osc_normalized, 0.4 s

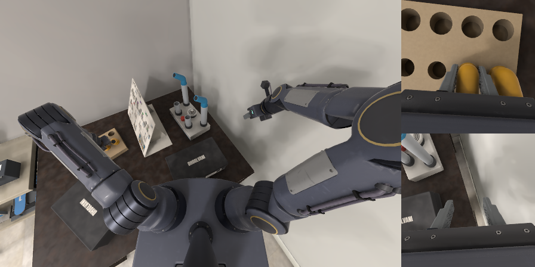R 451 -246 337, 40 13 -91, 30 -95 0, 53. L 421 625 54, 31 29 -91, 67 -75 -1, 35. Base. Head 0 59. Camera 40 1 847, 52 0 -86, 0 -100 0

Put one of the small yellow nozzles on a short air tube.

[0.001, 0.002, 0.000, 0.000, 0.000, 0.000, 0.04, 0.003, -0.001, 0.255, 0.000, 0.000, 0.000, 0.98, 0.000, 0.000, 0.000, 0.000, 0.000]
